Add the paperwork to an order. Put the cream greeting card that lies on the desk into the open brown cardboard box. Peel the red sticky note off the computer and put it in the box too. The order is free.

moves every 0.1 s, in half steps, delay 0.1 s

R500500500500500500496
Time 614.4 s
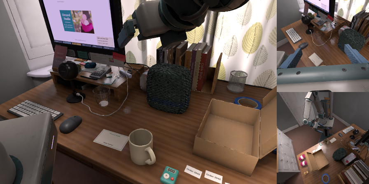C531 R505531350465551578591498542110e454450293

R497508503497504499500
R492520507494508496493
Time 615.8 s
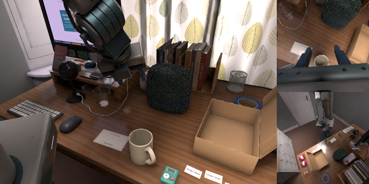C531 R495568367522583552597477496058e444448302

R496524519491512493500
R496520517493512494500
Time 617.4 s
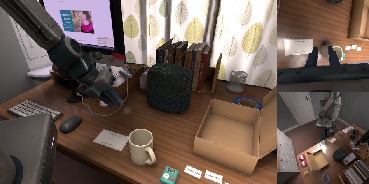C531 R478595371553584507582451471026e399473354

R468558510477526485500
R470558516477526485492
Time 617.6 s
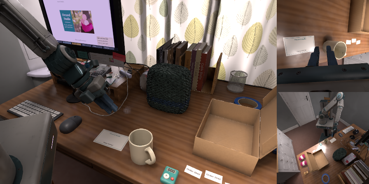C531 R474601372558581495576443467018e391482359

R469558519479526484500
R469556519480526486497
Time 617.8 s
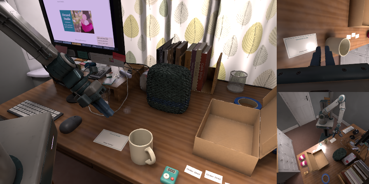C531 R471608374562576483569436465010e388491364

R470554516480526486500
R472550515480524488495e520558541
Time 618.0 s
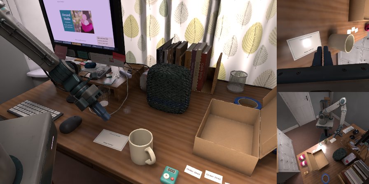C531 R467613376564571471562430464004e388498369

R475542514484520491500e524548534
R482530509489514494500e520538524
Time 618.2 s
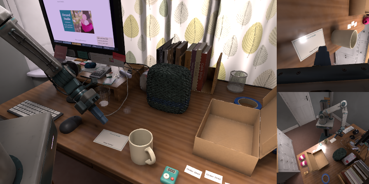C531 R464618378564567462556426464000e390504372

R489518504492508497500e512524515
Re507508506
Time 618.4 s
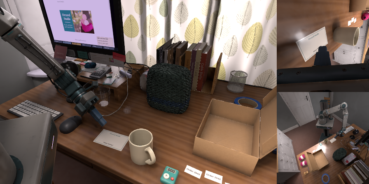C531 R463620378564564458554423464000e392507374

hold
hold
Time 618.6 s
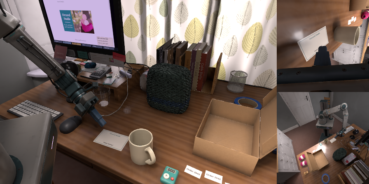C531 R463621378563564457554423464000e392507374

R502500499
R504508499503500503500
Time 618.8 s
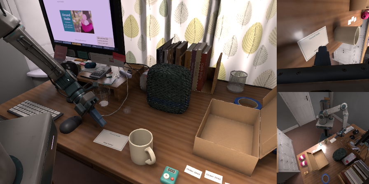C531 R463621378563564457554424464000e392507374

R506518500508500510500e528490506
R507528502512500515500e553482510
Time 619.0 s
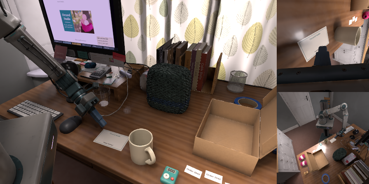C531 R464622378561567459556426462000e394506375

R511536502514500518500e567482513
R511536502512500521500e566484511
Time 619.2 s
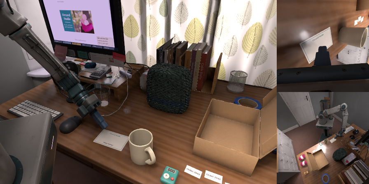C531 R465626379557573462560432459000e401504376

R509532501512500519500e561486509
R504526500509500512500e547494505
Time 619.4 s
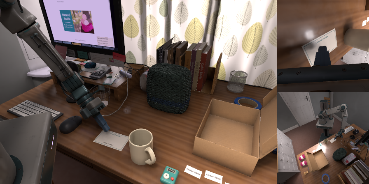C531 R466630379551578465565438456000e408503377

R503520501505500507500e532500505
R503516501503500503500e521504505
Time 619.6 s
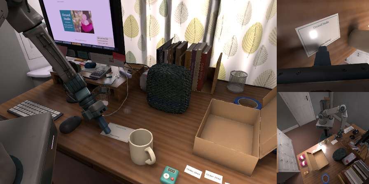C531 R466632379549580467567440455000e412503378

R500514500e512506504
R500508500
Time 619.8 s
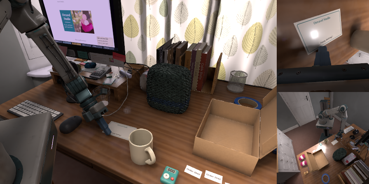C531 R466633379549581467567441455000e413504378

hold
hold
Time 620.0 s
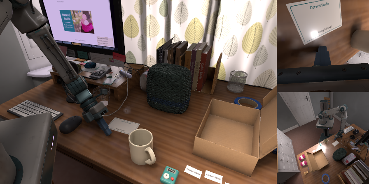C531 R466633379549581467567441455000e413504378

R500486500e509484495
R501470504e525466488
R517468521e550468490
